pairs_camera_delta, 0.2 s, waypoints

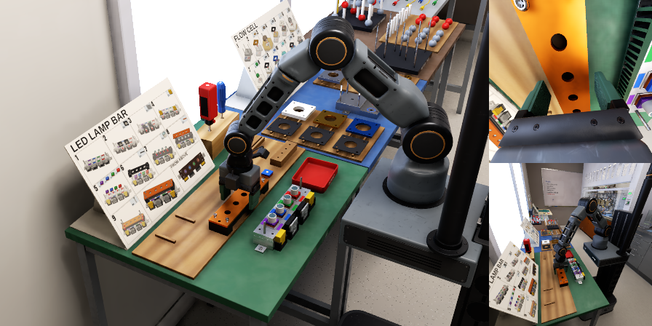R -13 93 1610, 0 83 56, 87 27 -40, 75. Base. Camera 1029, 0 -83 -56

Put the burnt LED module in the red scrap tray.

position x=+9 y=-25 z=-22 | base forward=+0 left=+0 turn_left=+0.0
